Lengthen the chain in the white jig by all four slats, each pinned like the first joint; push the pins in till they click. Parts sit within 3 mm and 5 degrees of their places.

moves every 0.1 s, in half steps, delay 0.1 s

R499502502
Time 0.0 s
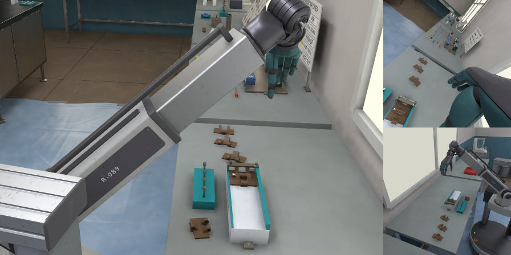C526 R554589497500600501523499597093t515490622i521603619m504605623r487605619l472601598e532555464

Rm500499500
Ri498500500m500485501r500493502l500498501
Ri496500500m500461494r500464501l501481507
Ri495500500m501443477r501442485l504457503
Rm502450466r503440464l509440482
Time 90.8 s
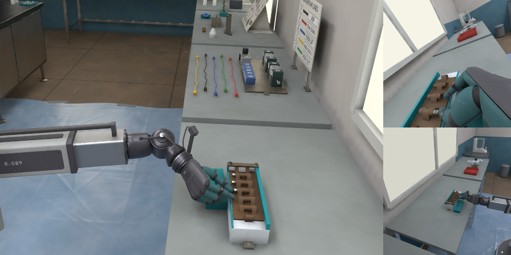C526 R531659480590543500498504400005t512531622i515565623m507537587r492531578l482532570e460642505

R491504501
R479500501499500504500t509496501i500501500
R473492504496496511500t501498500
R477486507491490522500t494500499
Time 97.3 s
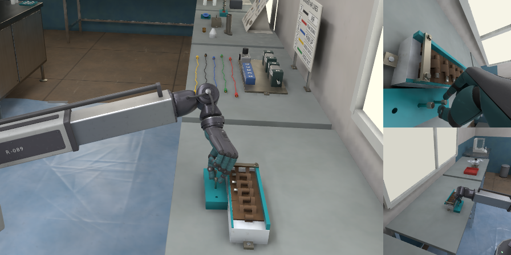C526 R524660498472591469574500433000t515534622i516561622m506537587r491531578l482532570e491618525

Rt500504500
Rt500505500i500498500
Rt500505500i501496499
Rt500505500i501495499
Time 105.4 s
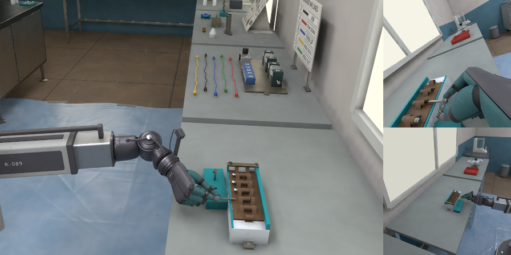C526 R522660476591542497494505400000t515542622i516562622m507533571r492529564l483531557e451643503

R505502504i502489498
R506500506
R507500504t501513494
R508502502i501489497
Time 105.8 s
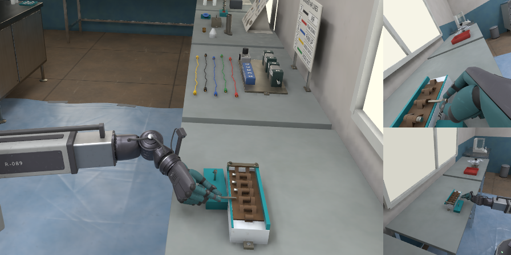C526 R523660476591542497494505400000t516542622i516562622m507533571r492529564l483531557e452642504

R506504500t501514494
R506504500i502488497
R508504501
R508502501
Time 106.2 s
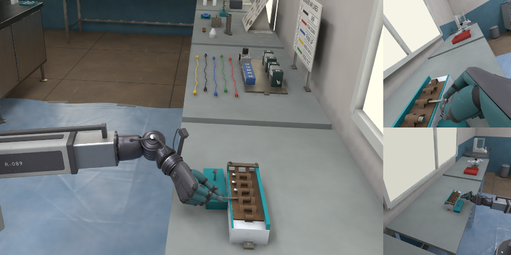C526 R524660476591542497494505400000t515543621i516563622m507533571r492529564l483531557e454643504

R506502500t502513495i501486497
R502502501
hold
Rt503512495i501491498
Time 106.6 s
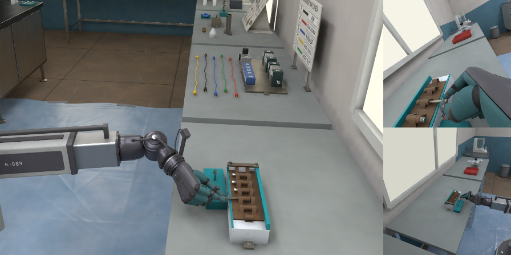C526 R525660476591542497494505400000t515542622i516561622m507533571r492529564l483531557e455643504

Rt502509496i500497499
R504502499m500500501r499500499l500500502
R509502499m500500502r499501500
R513502500t502508497r499501501l501500503
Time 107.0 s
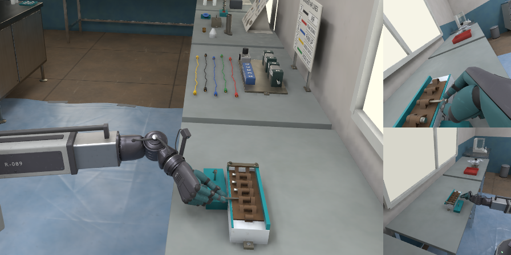C526 R526660476591542497494505400000t515542622i516563622m507533571r492529564l483531557e455643504

R515502500
R515502500
R515502500t501506498m500500501l500500501
Rt500502500i500498500
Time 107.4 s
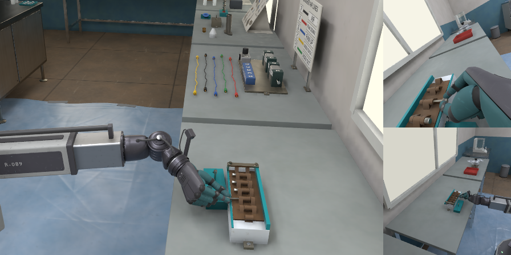C526 R529660476591542497494505400000t515542622i516563622m507533572r492530566l483531559e458643503

R502502501t500499500i500501500m500500499l500500499
Rm500500499
R499504502t501500499i500501500m500500499l501500500
R497504501t501499499i500501500m500500501
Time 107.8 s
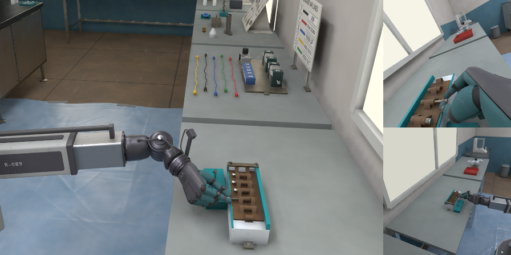C526 R529660476591542497494505400000t515541622i516564623m507533572r492530566l482531558e459642503

R495502503t500497500i499503500
R491502501t500493500i499505500m500500504r500500503l500500502
R485502500t500491500i500504500m500500506r500500506l500500508
R482502496t500493500i500501500m500500508r500500505l500501506
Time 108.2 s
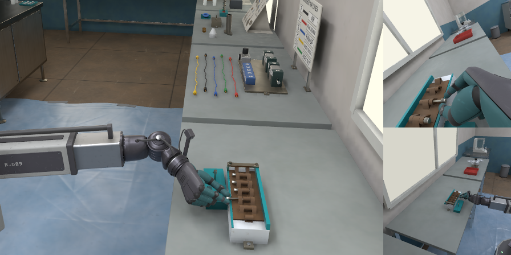C526 R528660476591542497494505400000t515536622i515568623m507533574r492530567l482531559e458643504

R483502493500498500500i500499500m500501507l501500506
R488502486i500498500m500501506r500501503l501500505
R493502483500498500500i500497500m500501503r500501503l501500504
R497502482500498500500m500501503r500501503
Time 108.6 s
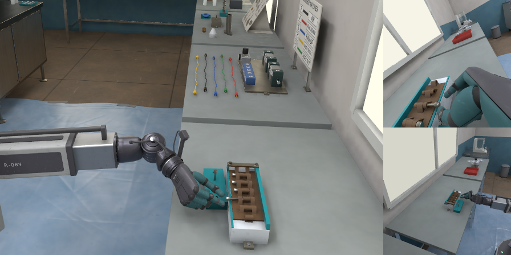C526 R525660473591542498496505400005t515531622i515567623m507534583r492530574l482530567e454643501

R501502484500498500500i500498500m500502503r499501503l500501502
R507502492
R511504497l500501502
R515504500
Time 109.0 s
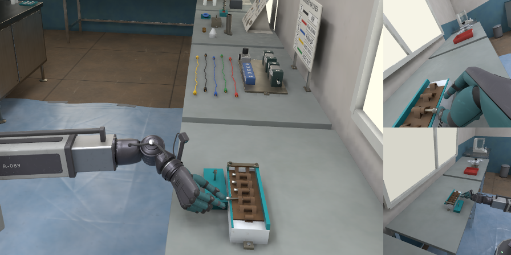C526 R525660471591542499497505400005t515531622i515565623m507536586r491531578l482531569e454643498

R516502501l500501502
R519502500
R521504500t502499501
R523506499t504499501
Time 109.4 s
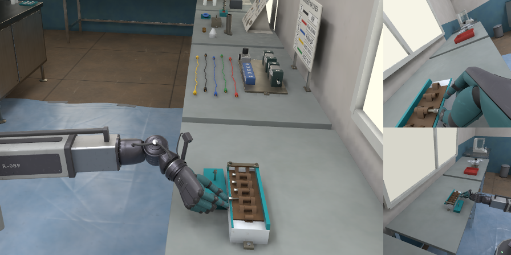C526 R528660471591542499497505400004t512531621i515565623m507536586r491532578l481532570e456642498

R523506499
R523506499t505499502
R525506500t507499502
R525508500t509498503
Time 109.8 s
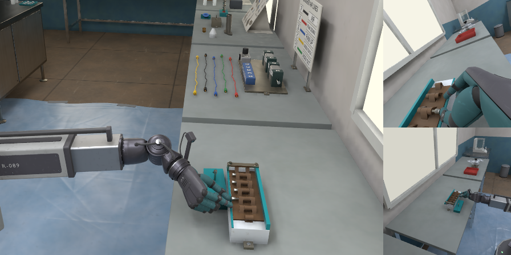C526 R530659471591542500498505400004t509532620i515565623m507536586r491532578l481532570e459642498

R528510498t511498503
Rt510498502
Rt511498502
Rt511498502
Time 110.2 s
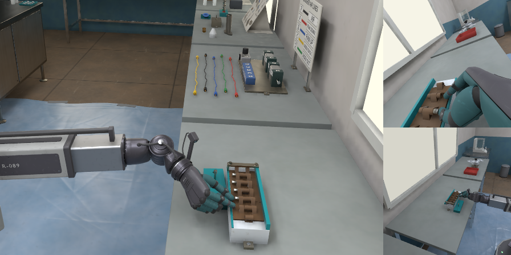C526 R531659470591542500498505400004t512531622i515565623m507536586r491532578l481532570e460642498

hold
Rt512498501
R504506501
R487504502t513497501i500501500
R477496507496498507500t510496501i500502500
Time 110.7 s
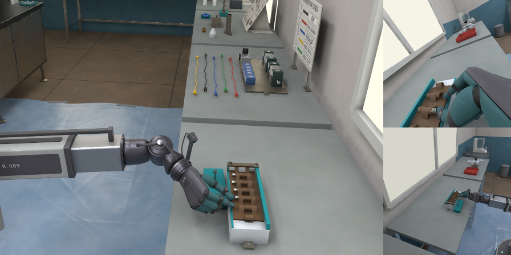C526 R530660470591542500498505400005t518530623i516564622m507536586r491532578l481532570e459642498

R474486510493494517500t499498500
R481476515488488525500t492500499
R491470520485484533500t492501499
R496468526483482539500t495501499
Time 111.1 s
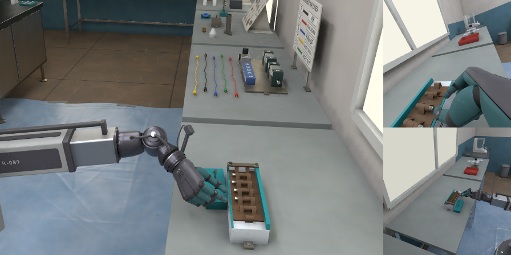C526 R526656473583555502504498400008t519528622i516566622m507536586r491532578l481532570e456637498

R497468528480480542500
R498470531480478544500t499500500
R502478534482478543500
R502486539482480543500t499500500
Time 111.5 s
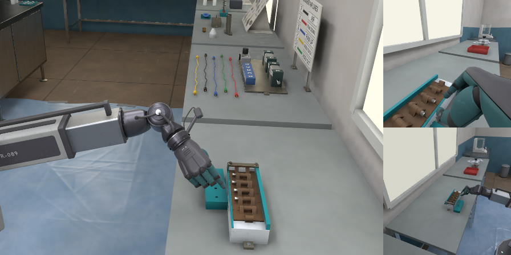C526 R524649479561579504522488403007t516529622i516566622m507536586r491532578l481532570e459623501

R504492541480480542500
R504496545480478542500
R504500545480478542500
R504500545480478544500
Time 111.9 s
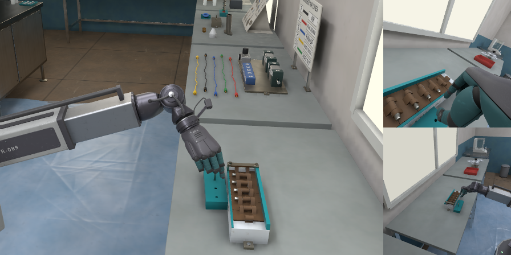C526 R524648488533594498541484410007t515529622i516566622m507536586r491532578l481532570e467614508

R504500545482480544500
R506502548482480543500
R506504548480478542500
R504504545480480542500
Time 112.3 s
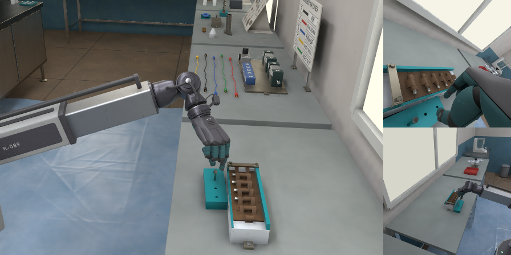C526 R524648498502599486560488421007t515529622i516566622m507536586r491532578l481532570e478609519

R505504544483482541500
R504506539485482535500
R504510533488486530500
R501522521492492518500
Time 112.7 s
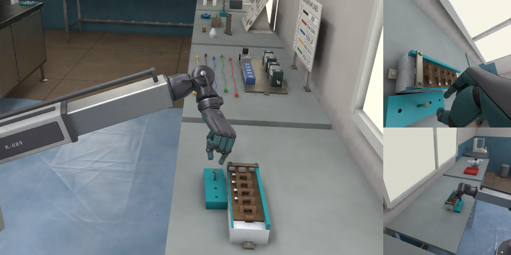C526 R524649506477593472573497431007t515529622i516566622m507536586r491532578l481532570e488608530

R500530513495496509500
R501522504499498504500
hold
R500502500
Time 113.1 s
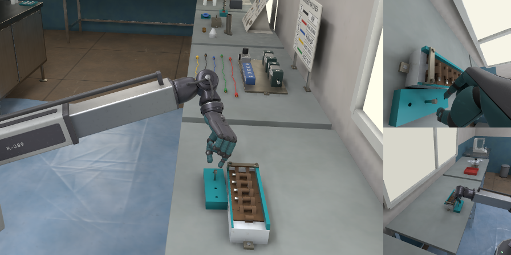C526 R524653508472591468575500434007t515529622i516566622m507536586r491532578l481532570e491612534

hold
R500504500
R499516502
R499528502
R499532502
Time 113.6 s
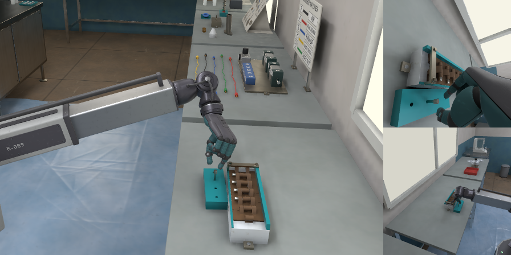C526 R524655508472591468575500434007t515529622i516566622m507536586r491532578l481532570e491613534

R499530502t500501500i499503500
R499520502t500505500i499500500
R500510500
Rt500505500i500499500
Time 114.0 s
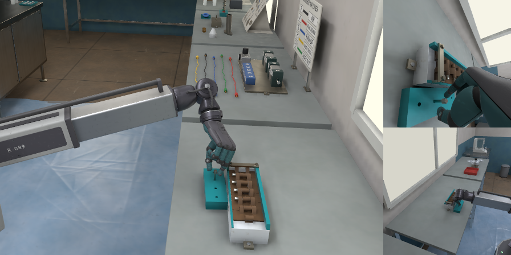C526 R524660508472591468575500433005t515531622i515567623m507536586r491532578l481532570e491618534

Rt500504500i500498500
R499502502t500504500
Rt500503500i500498500
Rt500504500i501497500
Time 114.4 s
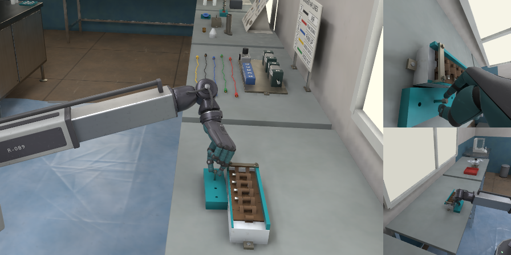C526 R523660508472591469575500434000t515536622i515565623m507536586r491532578l481532570e491618534

Rt500504500i501495499
Rt500504500i501495499
Rt500502500i499500500
Rt500505497i500497499l501500500
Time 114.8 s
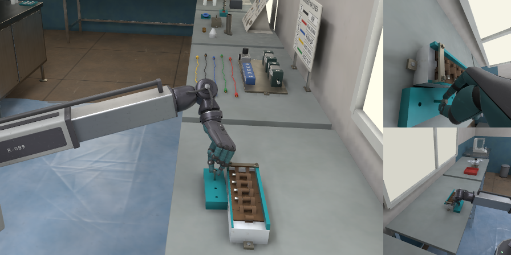C526 R523660508472591469575500434000t515538623i516561622m507536587r491532578l481532570e490618534

Rt501511495i501491498m500498496r501499496l502500497
Rt501515493i502486496l502499496
Rt501513494m500498496r500499496
R500500500m500498496r500499496l502499496
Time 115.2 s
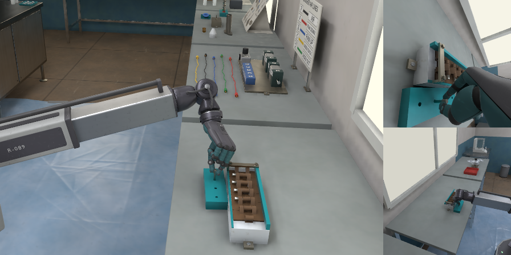C526 R523660508472591469575500434000t516540621i516560622m507536584r492531575l483531567e490618534

R500490500m500498496r500499496
R499478502i502488497m500498496r500499496l501500496
R499466502m500499496r500499496l501499496
R500460500501500498500m500499496r500499496
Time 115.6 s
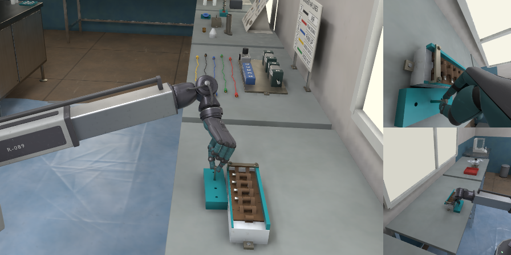C526 R523656508472591469575500434000t516540621i516560622m506534581r492530571l483530562e491616534

R498460493503504490500m500499496r500499496l500500497
R495462484508510482500m500499496r500499496
R494468479512514476500m500499496r500499496
R493476477513514473500m501499496r500500496l501501499
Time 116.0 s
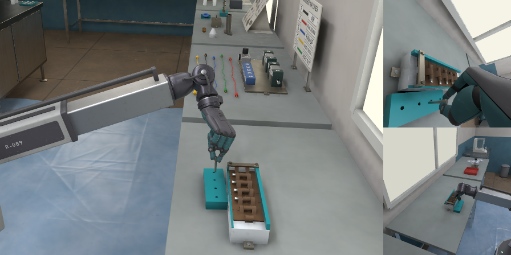C526 R523648506479594474571496430000t515540621i516560622m506533576r492528567l483530558e488608532

R492482472512514468500m501499496l501501499
R493488468512516468500m500499496
R493492468512514470500
R492496466512514470500
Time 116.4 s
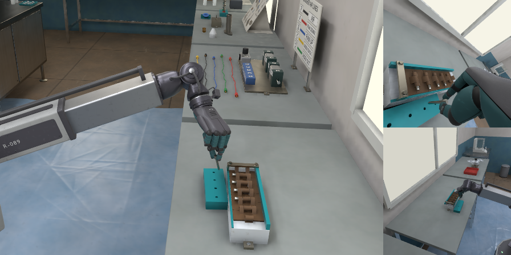C526 R522643500499599485561488421000t515540621i516560622m507532571r492529565l483531557e480604524

R491500463514516471500
R491502463514516471500
R491502463512514468500
R491504463512514468500
